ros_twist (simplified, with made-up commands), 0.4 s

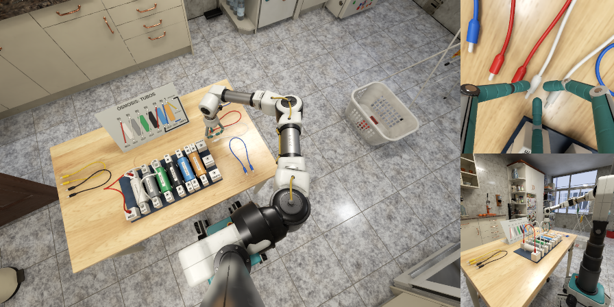R 575 -181 32, 0 0 -100, -100 1 0, 22, tips 0 -19 198, 14 9 198, -14 8 198. Base. Camera 46 -33 1123, 32 -16 -93, -44 -90 0

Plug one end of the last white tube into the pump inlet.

twist: {linear: {x: 0.001, y: -0.001, z: -0.034}, angular: {x: 0.00, y: 0.00, z: 0.00}}
gripper: {position: 0.030}
thumb: {thumb_x: 0.000, thumb_y: -0.007, thumb_z: 0.003}
index: {index_x: 0.010, index_y: 0.005, index_z: 0.003}
middle: {middle_x: -0.010, middle_y: 0.005, middle_z: 0.004}
cmd_vel: {linear: {x: 0.000, y: 0.000}, angular: {z: 0.000}}
